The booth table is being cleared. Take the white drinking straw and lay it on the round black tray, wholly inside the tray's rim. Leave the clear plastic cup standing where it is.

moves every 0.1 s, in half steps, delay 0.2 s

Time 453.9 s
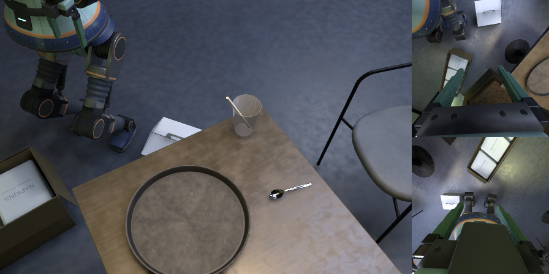C554 R314687491500600500410500543080e266641542 L397695476500600500590500457080e452652517

hold
L514500499498498498500
L539500496492496497500
L569500493486492495500e530532535
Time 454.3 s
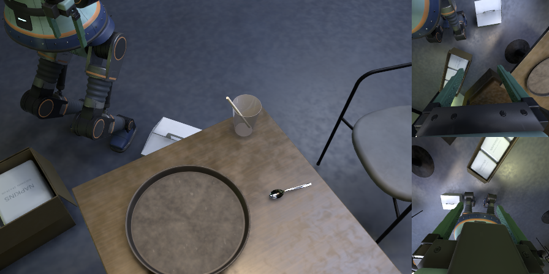C554 R314687491500600500410500543080e266641542 L398695476500600500590500457080e453652518

L593498492483490490500e527520567
L604498491481488490500e515504590
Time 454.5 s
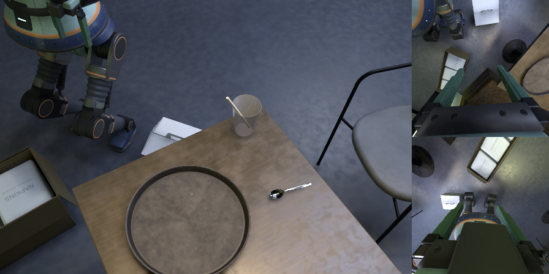C554 R315687491500600500410500543080e266641542 L408695474503600493592495461080e457656521

L610498491481486490500e511508590
L612500490481486488500e514524574
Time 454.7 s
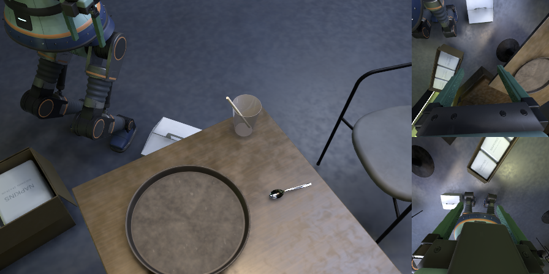C554 R314687491500600500410500543080e266641542 L416695474505599488593491464080e459657531

L610502489481488488500e514534560
L610502487481488488500
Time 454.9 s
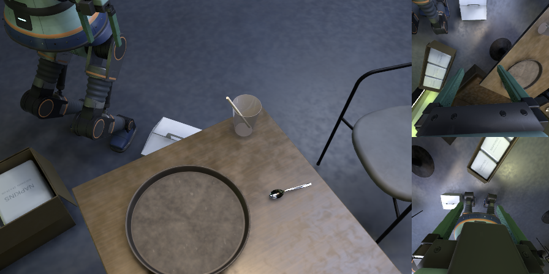C554 R314687491500600500410500543080e266641542 L427695472509598482594485470080e460660539

L612502488479486488500
L610504487479486488500e510542541
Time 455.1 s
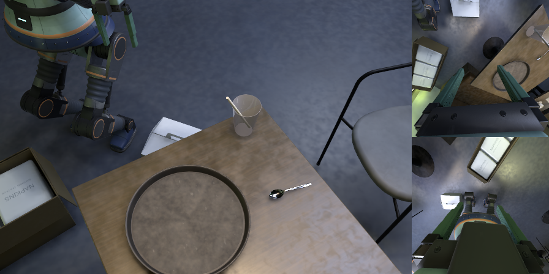C554 R314687491500600500410500543080e266641542 L439695471514596475595480475080e462664544

L608506487481488488500
L608510485481488488500
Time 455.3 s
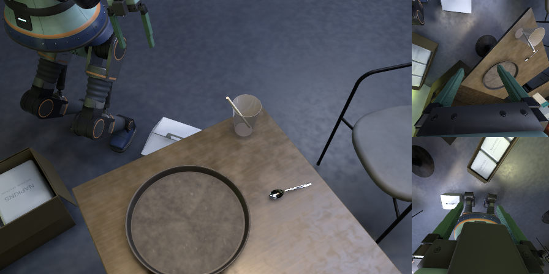C554 R314687491500600500410500543080e266641542 L451696469519593469595475482080e463669549

L608510485479486488500
L606514483479486488500e508546517
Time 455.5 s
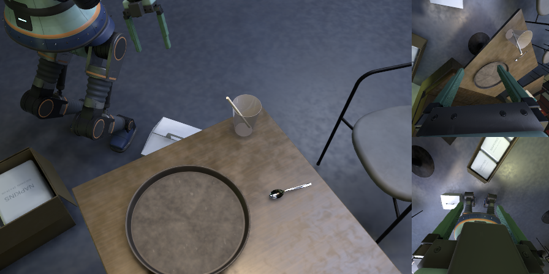C554 R314687491500600500410500543080e266641542 L462697468523590463595471488080e463673553

L607518481481486488500e511552509
L603524477481488488500
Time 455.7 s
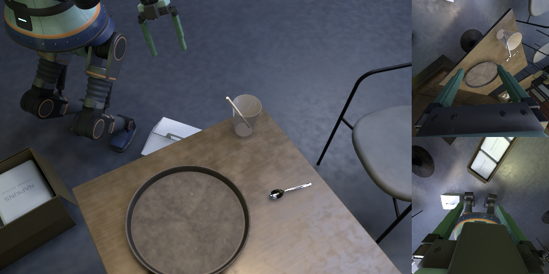C554 R314687491500600500410500543080e266641542 L473698466529586458594466495080e464677555

L601530476479488488500
L591534475481488488500
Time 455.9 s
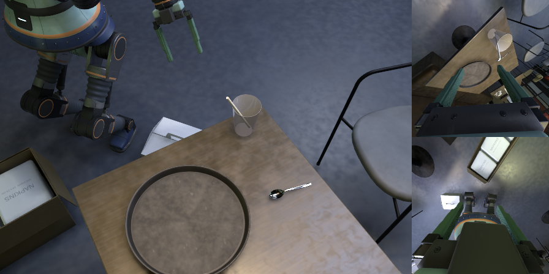C554 R315687491500600500410500543080e266641542 L484701463534582453593463502080e465682556

L577538474483488490500
L555536476487490491500
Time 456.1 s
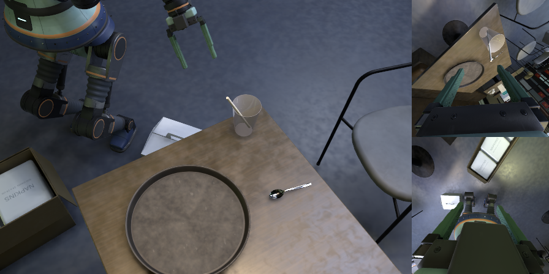C554 R314687491500600500410500543080e266641542 L494705460539577449591460509080e465685557

L536530480489492493500
L522520486492496495500
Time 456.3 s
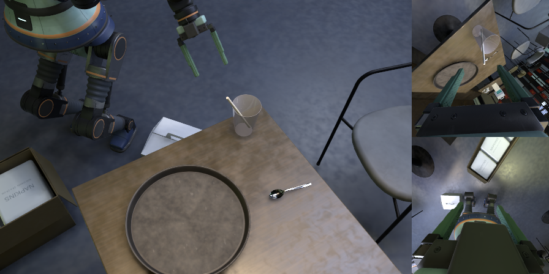C554 R314687491500600500410500543080e266641542 L500709457543573447590458514080e466687556

L511512491
L504506496
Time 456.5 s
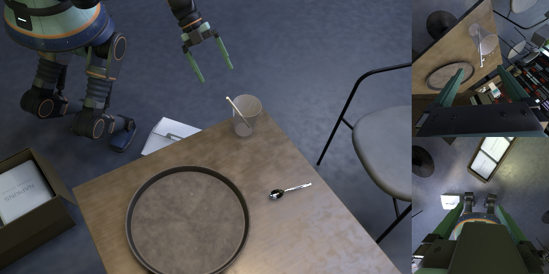C554 R314687491500600500410500543080e266641542 L503712455545571446589457517080e466688556

L502502500498498500500
L502500500
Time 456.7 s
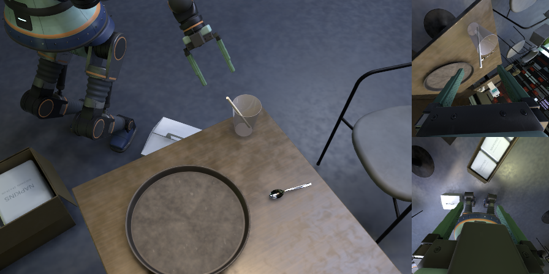C554 R314687491500600500410500543080e266641542 L503712455545571445589457517080e466688556

L500500500500500500500
hold
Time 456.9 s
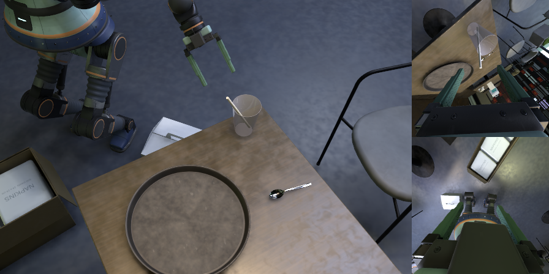C554 R314687491500600500410500543080e266641542 L504712455546570445588457518080e466689556

hold
L510516481500500500460
L522532464502500500460
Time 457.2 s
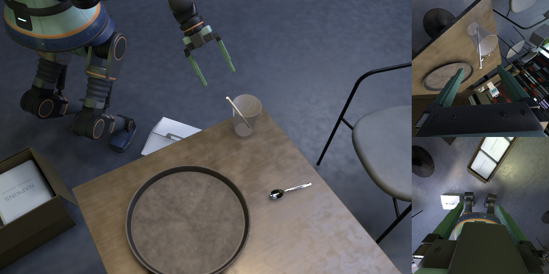C554 R314687491500600500410500543080e266641542 L504712455545570445588457518080e466689556

L528544459502500500460
L528542463500500500460
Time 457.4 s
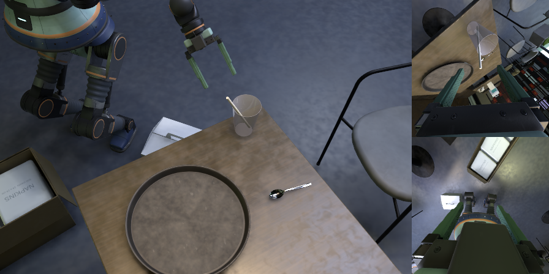C554 R315687491500600500410500543080e266641542 L507717450545571446589457517067e467689552

L521534472500500500468
L514524481
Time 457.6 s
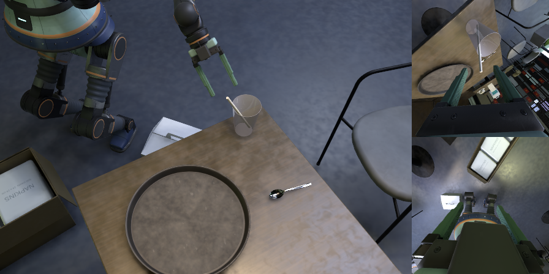C554 R314687491500600500410500543080e266641542 L509721447545571446589457518053e468690548

L509514489
L507506495
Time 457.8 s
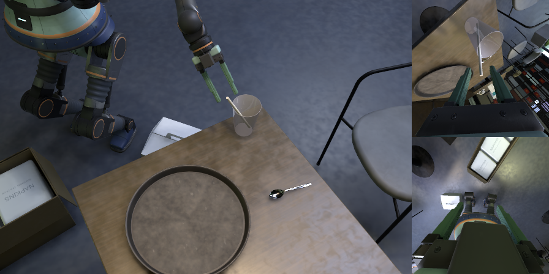C554 R314687491500600500410500543080e266641542 L511723445545571446589457517035e468690546

L502504498
hold
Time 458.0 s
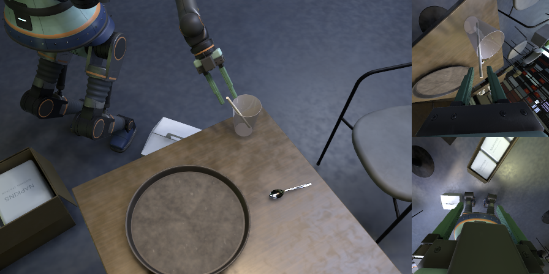C554 R314687491500600500410500543080e266641542 L511724444545571446589457517030e468690545

hold
hold
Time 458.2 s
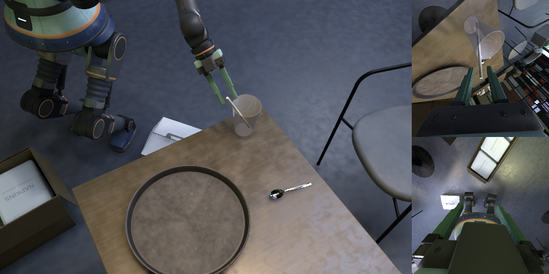C554 R314687491500600500410500543080e266641542 L511724444545571446589457518030e468690545

hold
L502500500500500500470
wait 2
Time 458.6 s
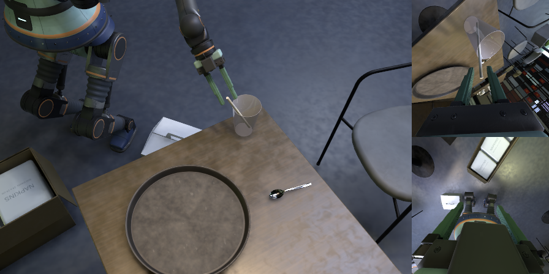C554 R314687491500600500410500543080e266641542 L511724444545571446589457518030e468690545

hold
hold
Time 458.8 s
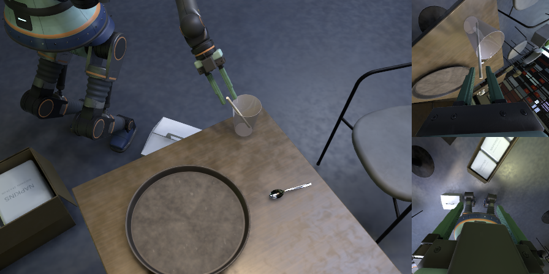C554 R314687491500600500410500543080e266641542 L512724444545571446589457518016e468690545

hold
L498490498
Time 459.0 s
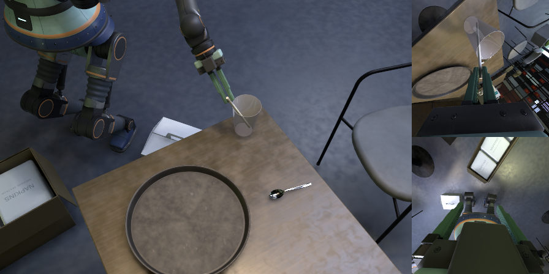C554 R314687491500600500410500543080e266641542 L511724444545571446589457518007e468690545

L495472493
L493452491502502498500e502498484
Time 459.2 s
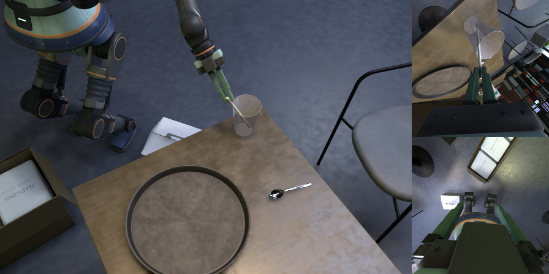C554 R314687491500600500410500543080e266641542 L511724444545571446589457518006e468690545

L490436485505508494500
L488426481509514491500
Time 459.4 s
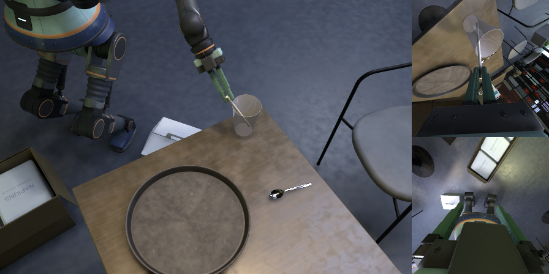C554 R314687491500600500410500543080e266641542 L511720443545571446589457517006e468690544

L486418478515518488500
L482418476518520484500
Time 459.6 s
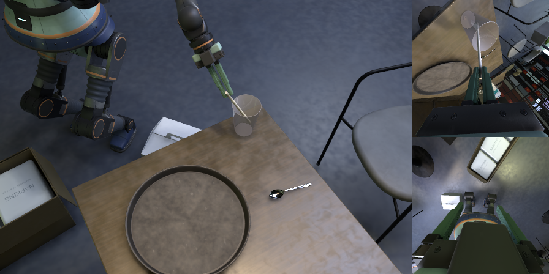C554 R315687491500600500410500543080e266641542 L510713441545571446588454513006e469688540

L481424474518522482500
L481434470518524480500
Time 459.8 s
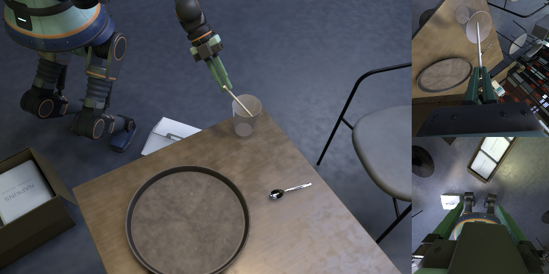C554 R314687491500600500410500543080e266641542 L508704439544572447586449503006e468685535

L477448467520526482500
L475466467520524482500
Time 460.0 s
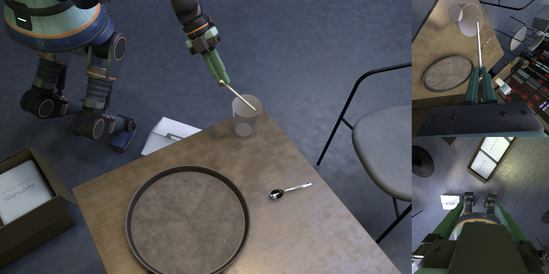C554 R314687491500600500410500543080e266641542 L506696436545573448582444492006e468683529

L476480465520524480500
L476492465518526480500
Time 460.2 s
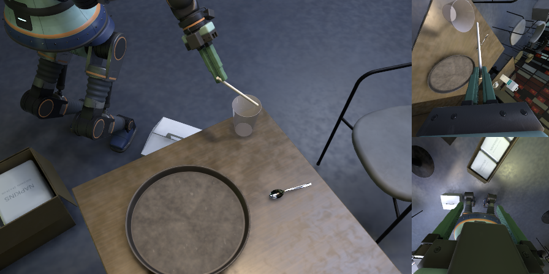C554 R314687491500600500410500543080e266641542 L503691433544574449577440479006e467682523

L472502463518526482500
L472510463520524482500
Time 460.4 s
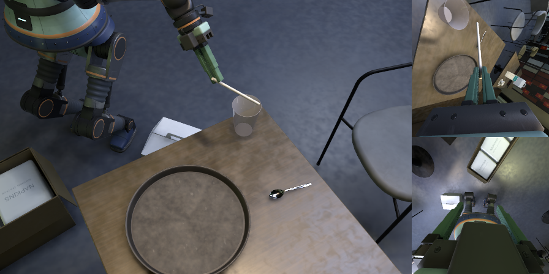C554 R314687491500600500410500543080e266641542 L500689429545574451570436468006e466682518

L472518461520524482500
L472526461518524482500
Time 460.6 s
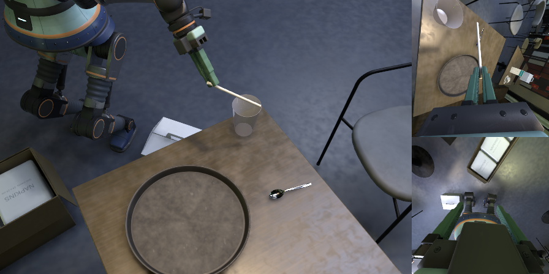C554 R314687491500600500410500543080e266641542 L497690425546574451562434457006e465683513

L470532461518524482500
L468538458520526482500
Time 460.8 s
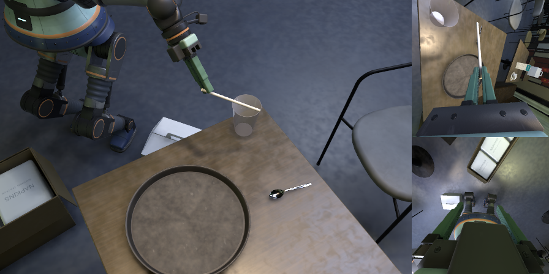C554 R314687491500600500410500543080e266641542 L494692421546575453553434447006e463685510

L470542459520526482500
L470546461520524482500
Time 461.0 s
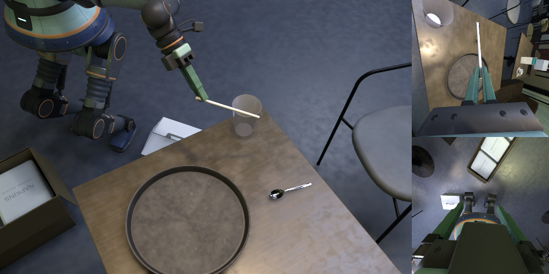C554 R314687491500600500410500543080e266641542 L491696417547575454543435437006e462688505

L468550460520524482500
L468552458520526482500
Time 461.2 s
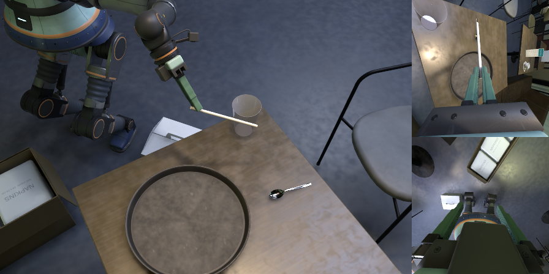C554 R314687491500600500410500543080e266641542 L488701412548575455532437429006e460692500

L470552461518526482500
L470554461518524480500
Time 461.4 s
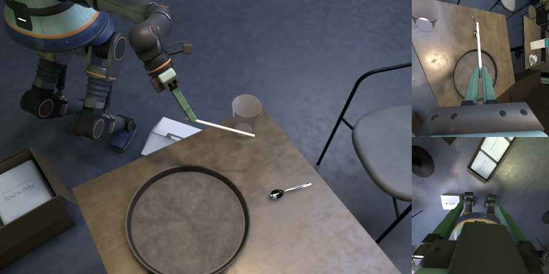C554 R314687491500600500410500543080e266641542 L484706408549575456521441422006e457697496

L472556461520524480500
L472558461520524482500
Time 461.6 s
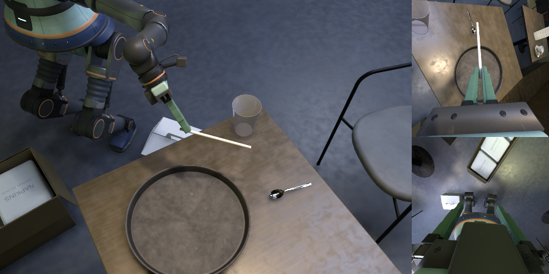C554 R314687491500600500410500543080e266641542 L481712404550575456508446417006e455700493

L472558463520526482500
L472554465518526482500
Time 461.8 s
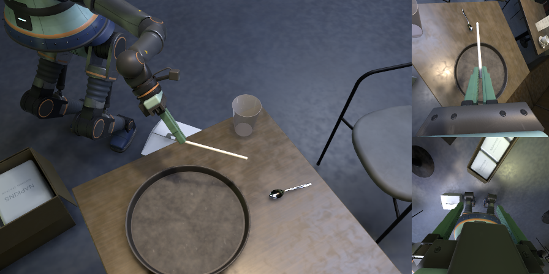C554 R314687491500600500410500543080e266641542 L478719399551575458497452412006e452704489

L472556465520526482500
L476556465520524482500
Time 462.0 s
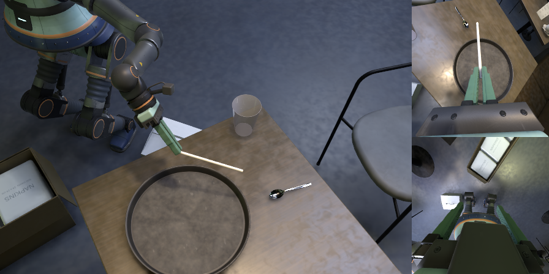C554 R314687491500600500410500543080e266641542 L475725396552574458485459410006e449706487

L475554467518524482500
L477550469518526482500
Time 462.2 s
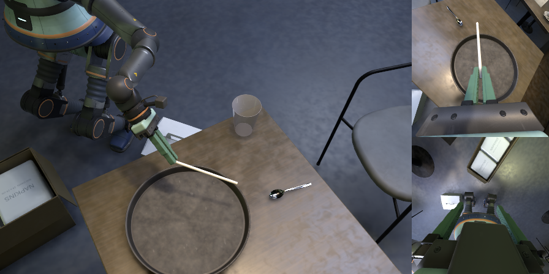C554 R314687491500600500410500543080e266641542 L472731392554574459474467409006e446708484

L479546472520526482500
L479544472520524482500
